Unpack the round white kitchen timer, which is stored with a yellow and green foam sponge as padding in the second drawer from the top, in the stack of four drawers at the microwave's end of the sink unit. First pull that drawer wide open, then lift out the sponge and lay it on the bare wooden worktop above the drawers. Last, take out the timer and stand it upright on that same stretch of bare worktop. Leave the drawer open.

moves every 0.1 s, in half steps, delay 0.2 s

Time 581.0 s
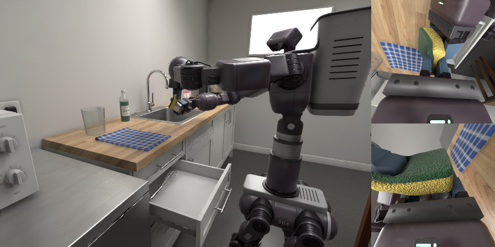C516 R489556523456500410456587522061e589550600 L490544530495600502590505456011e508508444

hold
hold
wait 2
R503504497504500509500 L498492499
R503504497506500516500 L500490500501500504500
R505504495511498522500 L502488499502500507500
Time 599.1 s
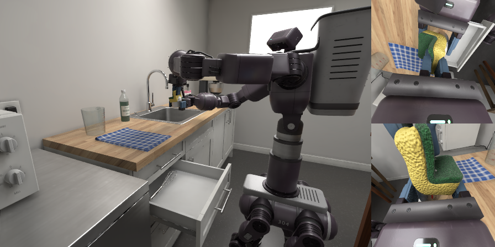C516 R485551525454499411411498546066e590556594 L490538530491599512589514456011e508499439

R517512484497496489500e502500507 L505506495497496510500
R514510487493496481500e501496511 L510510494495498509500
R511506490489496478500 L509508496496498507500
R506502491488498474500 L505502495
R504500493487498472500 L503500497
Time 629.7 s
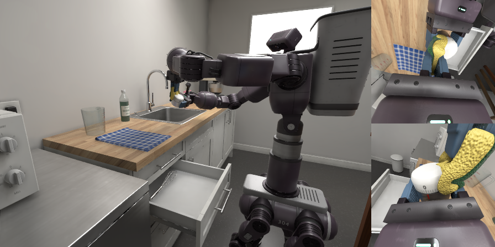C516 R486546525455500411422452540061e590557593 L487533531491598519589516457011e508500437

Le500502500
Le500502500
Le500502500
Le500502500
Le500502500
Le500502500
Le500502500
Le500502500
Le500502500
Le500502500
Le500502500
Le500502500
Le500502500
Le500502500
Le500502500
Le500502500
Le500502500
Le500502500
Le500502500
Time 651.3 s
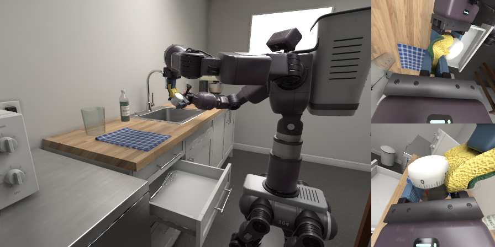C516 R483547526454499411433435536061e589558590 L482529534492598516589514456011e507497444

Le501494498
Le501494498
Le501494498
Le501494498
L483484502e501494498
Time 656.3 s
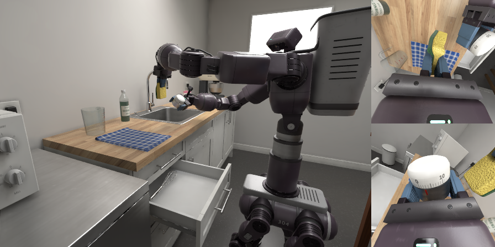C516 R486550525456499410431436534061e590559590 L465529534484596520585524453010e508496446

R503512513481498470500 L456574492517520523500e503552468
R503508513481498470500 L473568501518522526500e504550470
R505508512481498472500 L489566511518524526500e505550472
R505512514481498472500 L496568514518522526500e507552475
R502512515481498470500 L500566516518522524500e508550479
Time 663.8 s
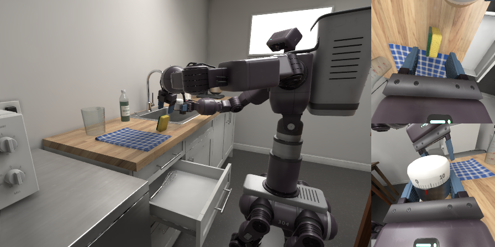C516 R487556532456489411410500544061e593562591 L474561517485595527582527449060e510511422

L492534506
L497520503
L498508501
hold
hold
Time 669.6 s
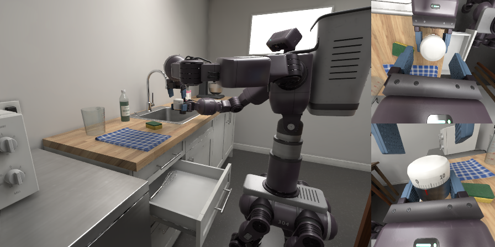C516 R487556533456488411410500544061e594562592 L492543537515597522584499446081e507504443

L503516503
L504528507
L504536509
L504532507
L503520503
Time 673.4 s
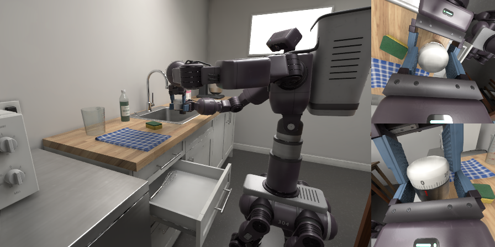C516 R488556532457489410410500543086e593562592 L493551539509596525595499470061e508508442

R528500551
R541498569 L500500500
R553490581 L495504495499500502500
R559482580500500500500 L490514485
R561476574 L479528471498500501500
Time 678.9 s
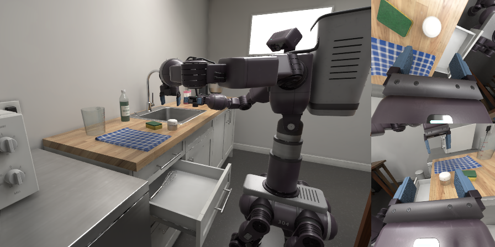C516 R509550563457489411410500544086e617562614 L483551517507597522595500470082e509506425

hold
hold
hold
hold
hold
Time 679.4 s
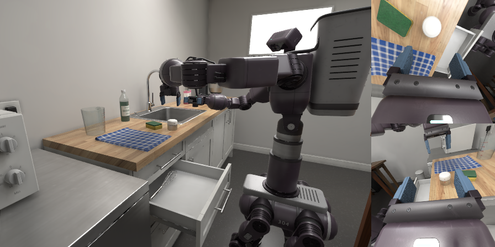C516 R509550563457489411410500544086e617562614 L483551517507597522595500470082e509506425

done
